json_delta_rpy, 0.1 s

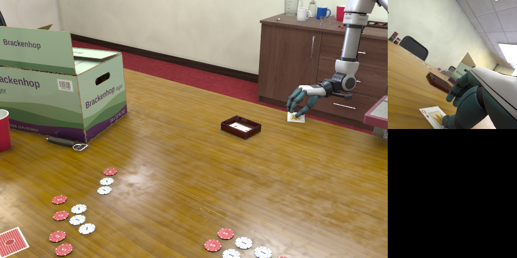R 302 -524 26, 56 -32 -76, 66 -39 64, 25, tips 15 28 125, 24 67 125, 6 67 126, -10 40 66. Camera 1615 64 637, -69 -57 -44, -63 78 -1

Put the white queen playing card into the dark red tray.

{"arm": {"position": {"x": -3.8, "y": 0.0, "z": 0.1}, "grip": 0.40, "thumb": {"thumb_x": 0.1, "thumb_y": -1.1, "thumb_z": -0.5}}}
